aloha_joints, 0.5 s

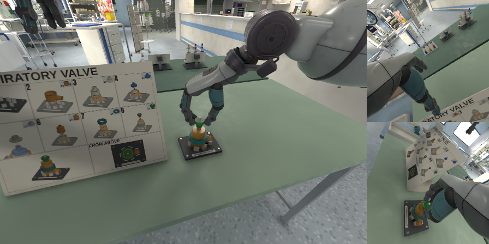R joints 146 68 -95 129 101 -58 4, 587 -164 119, 0 0 -100, 53 85 0, 24, tips 21 35 153, 34 80 154, 9 80 154. L joints 131 39 -49 99 66 -111 46, 769 190 355, 0 1 -100, -100 0 0, 119, tips 21 14 152, 30 -130 154, 6 -130 154. Torso joints 269. Base. Camera 264 -23 380, 76 -21 -62, -27 -96 0
[2.283, 0.680, -0.864, 1.724, 1.154, -1.929, 0.805, 1.00, 0.021, 0.014, 0.152, 0.030, -0.130, 0.154, 0.006, -0.130, 0.154, 2.548, 1.186, -1.665, 2.253, 1.763, -1.019, 0.068, 0.20, 0.021, 0.035, 0.153, 0.034, 0.080, 0.154, 0.009, 0.080, 0.154, 0.269, 0.000, 0.000, 0.000]

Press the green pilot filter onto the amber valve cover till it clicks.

[2.283, 0.680, -0.864, 1.724, 1.154, -1.929, 0.805, 1.00, 0.021, 0.014, 0.152, 0.030, -0.130, 0.154, 0.006, -0.130, 0.154, 2.541, 1.187, -1.667, 2.255, 1.755, -1.014, 0.069, 0.08, 0.023, 0.057, 0.146, 0.032, 0.069, 0.151, 0.009, 0.070, 0.150, 0.269, 0.000, 0.000, 0.000]
